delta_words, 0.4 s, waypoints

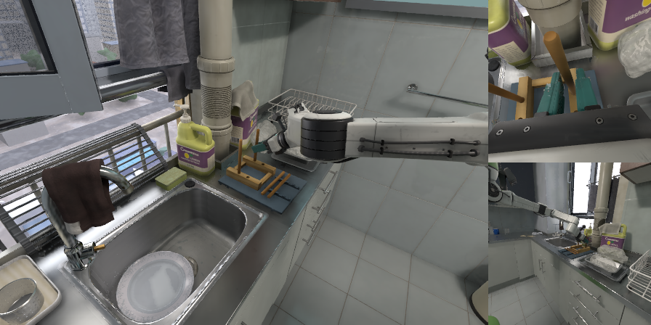R 81 502 840, -67 57 47, 58 0 82, 22. Base. Camera 780, 3 57 82, 100 -6 0

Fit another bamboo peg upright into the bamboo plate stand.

R right 23 up 3 near 17 ccw 1 tipright 1 B500500500
